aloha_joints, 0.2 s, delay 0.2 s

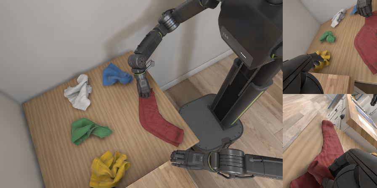R joints 32 34 -47 88 72 -67 -54, 477 -118 881, 0 -4 -100, 12 99 -4, 0, tips 14 37 102, 17 51 105, 3 50 105, -10 45 102, -23 47 91. L joints 18 72 -29 115 74 -52 -7, 460 295 1011, 0 0 -100, -78 62 0, 81, tips 13 31 89, 18 -110 90, 3 -110 91, -10 -111 88, -26 -104 71. Torso joints 842. Base. Camera 627 375 1802, -11 -48 -87, -92 38 -9
[0.323, 1.253, -0.513, 2.005, 1.297, -0.899, -0.127, 1.00, 0.013, 0.031, 0.089, 0.018, -0.110, 0.090, 0.003, -0.110, 0.091, -0.010, -0.111, 0.088, -0.026, -0.104, 0.071, 0.556, 0.587, -0.814, 1.529, 1.262, -1.166, -0.935, 0.01, 0.014, 0.037, 0.102, 0.017, 0.051, 0.105, 0.003, 0.050, 0.105, -0.010, 0.045, 0.102, -0.023, 0.047, 0.091, 0.842, 0.000, 0.000, 0.000]

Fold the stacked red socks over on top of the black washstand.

[0.322, 1.253, -0.513, 2.005, 1.297, -0.899, -0.127, 1.00, 0.013, 0.031, 0.089, 0.018, -0.110, 0.089, 0.003, -0.110, 0.091, -0.010, -0.111, 0.088, -0.026, -0.105, 0.070, 0.640, 0.520, -0.827, 1.381, 1.314, -1.222, -1.076, 0.00, 0.014, 0.048, 0.097, 0.017, 0.040, 0.101, 0.004, 0.046, 0.103, -0.010, 0.045, 0.102, -0.023, 0.047, 0.091, 0.842, 0.000, 0.000, 0.000]
